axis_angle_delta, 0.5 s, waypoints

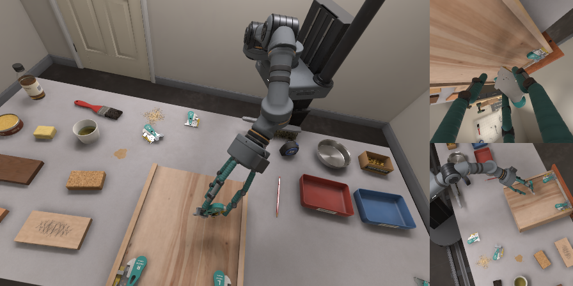R 527 598 185, 59 48 -65, -75 62 -23, 66. Base. Camera 646 789 740, -24 -56 -79, -96 23 13

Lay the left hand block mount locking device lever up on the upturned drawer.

position: 2.6 3.9 -0.8; rotation: 0.64 0.54 -0.54 24.8; gripper: 5.7
base: 0.0 0.0 0.0
